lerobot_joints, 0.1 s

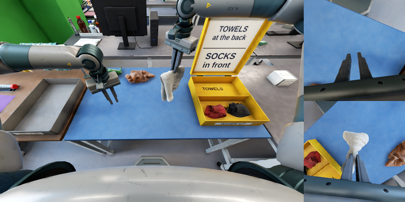R joints 112 30 -102 104 -72 85 -63, 575 -117 311, 0 1 -100, 71 70 1, 9. L joints 96 49 -98 131 -89 85 -68, 458 213 192, 0 0 -100, -49 87 0, 20. Torso joints 737. Base. Head 0 54. Camera 129 0 652, 58 0 -82, 0 -100 0
{"right_j1.pos": 112.2, "right_j2.pos": 30.2, "right_j3.pos": -102.1, "right_j4.pos": 104.2, "right_j5.pos": -72.0, "right_j6.pos": 84.5, "right_j7.pos": -63.5, "right_grip.pos": 7, "left_j1.pos": 96.4, "left_j2.pos": 48.8, "left_j3.pos": -97.8, "left_j4.pos": 131.5, "left_j5.pos": -89.3, "left_j6.pos": 85.0, "left_j7.pos": -68.1, "left_grip.pos": 16, "t1.pos": 736.8, "forward.pos": 0.0, "left.pos": 0.0, "turn_left.pos": 0.0, "pan.pos": 0.0, "tilt.pos": 54.4}

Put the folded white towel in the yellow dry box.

{"right_j1.pos": 112.2, "right_j2.pos": 30.0, "right_j3.pos": -102.0, "right_j4.pos": 104.1, "right_j5.pos": -71.9, "right_j6.pos": 84.6, "right_j7.pos": -63.6, "right_grip.pos": 4, "left_j1.pos": 96.3, "left_j2.pos": 49.0, "left_j3.pos": -97.9, "left_j4.pos": 131.5, "left_j5.pos": -89.3, "left_j6.pos": 84.9, "left_j7.pos": -68.3, "left_grip.pos": 16, "t1.pos": 736.8, "forward.pos": 1.1, "left.pos": -55.8, "turn_left.pos": 0.0, "pan.pos": 0.1, "tilt.pos": 54.3}
